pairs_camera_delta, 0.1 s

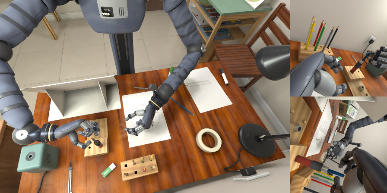R -193 169 544, 79 60 8, 53 -75 40, 12, tips 18 27 106, 18 66 107, 7 43 71, -9 40 63, -21 39 57. L -77 124 627, -91 32 28, -14 -85 50, 33, tips 15 -23 124, 24 -71 125, 6 -71 125, -10 -40 66, -21 -39 60. Base. Camera 708, 3 -51 -86

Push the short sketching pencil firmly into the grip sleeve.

R: position x=+0 y=+0 z=+0 grip=+1 thumb thumb_x=+0 thumb_y=+0 thumb_z=+0 index index_x=+0 index_y=+1 index_z=+0 middle middle_x=+0 middle_y=+0 middle_z=+3 ring ring_x=+0 ring_y=+0 ring_z=+2 little little_x=+0 little_y=-1 little_z=+1 | L: position x=+0 y=+0 z=+0 grip=+1 thumb thumb_x=+0 thumb_y=+0 thumb_z=+0 index index_x=+0 index_y=+0 index_z=+0 middle middle_x=+0 middle_y=+1 middle_z=+0 ring ring_x=+0 ring_y=+0 ring_z=+1 little little_x=+0 little_y=+0 little_z=+1 | base forward=+0 left=+0 turn_left=+0.0
